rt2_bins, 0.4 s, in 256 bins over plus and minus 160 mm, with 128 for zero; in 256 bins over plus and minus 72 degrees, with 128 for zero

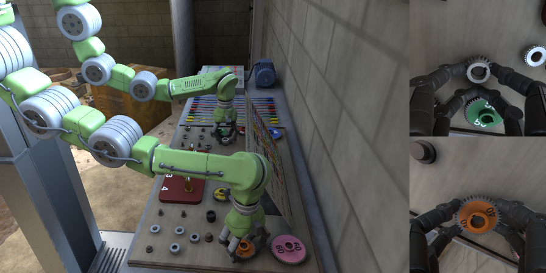R 650 -297 29, 0 0 -100, 82 57 0, 41, tips 19 -28 146, 18 29 146, -18 29 146, -18 -28 146. L 575 221 30, 0 0 -100, -98 -17 0, 26, tips 18 21 146, 18 -21 146, -18 -5 145, -18 5 145. Base. Camera 625 -765 656, -11 84 -53, 99 11 -4

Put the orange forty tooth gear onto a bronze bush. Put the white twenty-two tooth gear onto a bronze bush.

0 128 128 132 128 128 128 202 128 128 128 128 128 128 128 128 128 128 128 128 128 128 128 128 128 128 234 128 126 127 128 131 126 128 130 126 128 126 126 128 128 128
